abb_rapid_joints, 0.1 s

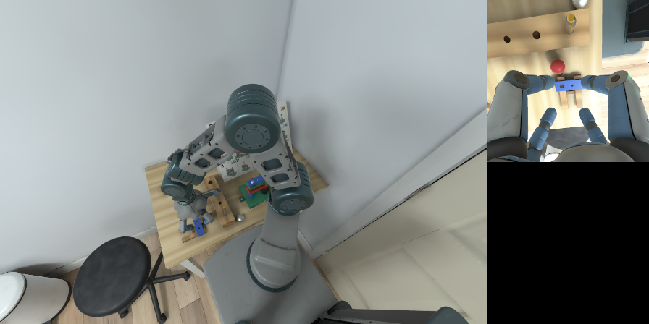R joints 44 -105 18 125 0 37 -65, 329 158 106, -1 -2 -100, -59 80 -1, 64, tips 0 -41 157, 41 0 157, 0 41 157, -41 0 158. Torso joints 588. Base. Head -28 52. Camera 6 128 794, 54 -29 -79, -47 -88 0
MoveAbsJ [43.9,-105.4,18.5,125.3,0.1,37.2,-65.1], vmax, fine, tool0;
g_MoveTo 63.7;
Set_thumb [0.0,-41.5,157.3];
Set_index [41.3,0.0,157.3];
Set_middle [0.0,41.2,157.1];
Set_ring [-41.2,0.0,157.6];
Set_torso [588.4];
Set_base [0.0,0.0,0.0];
Set_head [-27.9,51.9];

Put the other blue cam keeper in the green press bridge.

MoveAbsJ [41.4,-104.6,25.5,124.9,0.2,29.9,-70.8], vmax, fine, tool0;
g_MoveTo 63.6;
Set_index [41.6,0.0,157.5];
Set_middle [0.0,41.0,157.1];
Set_ring [-41.3,0.0,157.6];
Set_base [0.1,0.0,0.0];
Set_head [-27.8,51.9];
